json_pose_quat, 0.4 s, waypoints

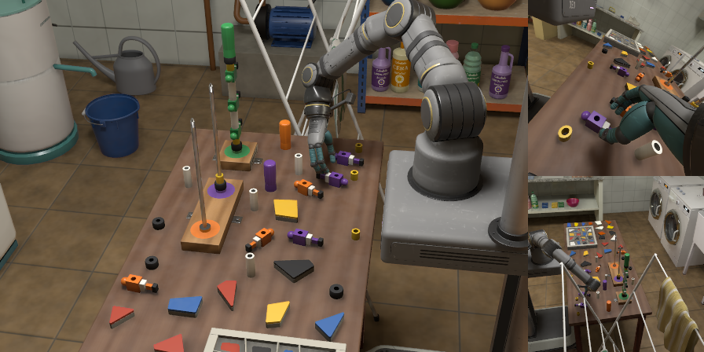R 322 -220 53, -34 11 -93, 32 95 0, 37, tips 13 14 104, 20 65 105, 6 64 105. Base. Camera 158 1237 1069, 18 -79 -58, -98 -19 -4
{"arm": {"position": [0.322, -0.220, 0.053], "rotation": [0.179, -0.157, -0.971, -0.029], "gripper": 0.037, "thumb": [0.013, 0.014, 0.104], "index": [0.020, 0.065, 0.105], "middle": [0.006, 0.064, 0.105]}, "base": [0.000, 0.000, 0.000]}

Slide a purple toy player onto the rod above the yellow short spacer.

{"arm": {"position": [0.303, -0.213, 0.020], "rotation": [0.179, -0.159, -0.970, -0.028], "gripper": 0.038, "thumb": [0.013, 0.014, 0.105]}}
